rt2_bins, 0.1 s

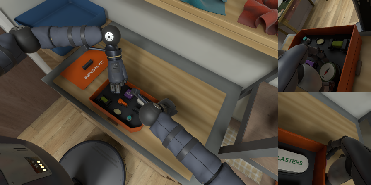R 498 -193 40, 0 0 -100, 95 -30 0, 39, tips 15 20 125, 24 74 125, 6 74 126, -10 41 66, -21 39 60. L 473 43 80, 1 1 -100, 71 70 2, 43, tips 15 -17 124, 24 -75 125, 6 -75 126, -10 -42 58, -22 -42 52. Base. Camera 254 -207 642, 40 22 -89, 56 -83 4

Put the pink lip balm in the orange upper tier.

0 128 128 128 128 128 128 152 128 128 128 128 128 128 128 128 128 128 128 128 128 128 128 128 128 128 128 128 128 181 128 128 128 128 128 128 128 128 128 128 128 128 128 128 128 128 128 128
